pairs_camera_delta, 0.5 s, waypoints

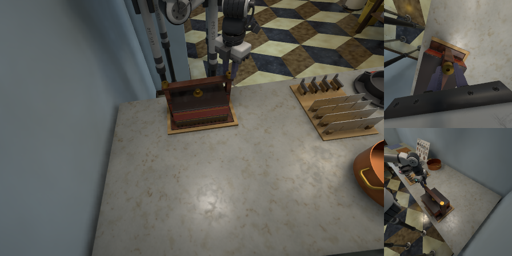R 138 -204 633, 9 56 83, 66 59 -47, 27. Base. Camera 623, -9 -56 -83

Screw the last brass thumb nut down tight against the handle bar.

rotation rx=+1.2 ry=+6.9 rz=+10.2 grip=-27 | base forward=+0 left=+0 turn_left=+0.0
